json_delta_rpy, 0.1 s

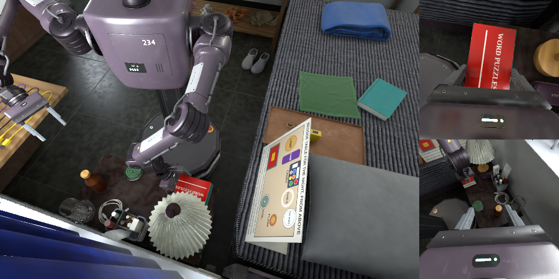R 307 -325 355, 40 58 -71, 82 -57 0, 70. L 379 99 39, 10 49 -87, 98 -20 0, 100. Base. Camera 696 237 973, -51 -3 -86, -4 100 -1

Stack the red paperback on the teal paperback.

{"left": {"position": {"x": 0.2, "y": 0.1, "z": -0.5}, "grip": 1.00}}
